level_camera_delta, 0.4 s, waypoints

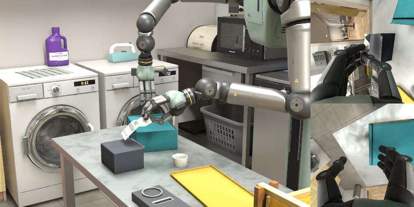R -50 435 1789, -4 99 9, 21 10 -97, 80, tips 0 -50 145, 23 48 147, 0 48 147, -23 48 147. L -35 420 1462, -91 36 -22, 35 93 7, 0, tips 0 6 144, 23 -2 145, 0 -8 146, -23 -2 145. Base. Camera 584, 0 25 97, 100 1 0

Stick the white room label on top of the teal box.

R500500500498501501501t500501500i500500500m500500500r500500500 L498492502498538496500t500496499i500500499m500505498r500500500 B500500500
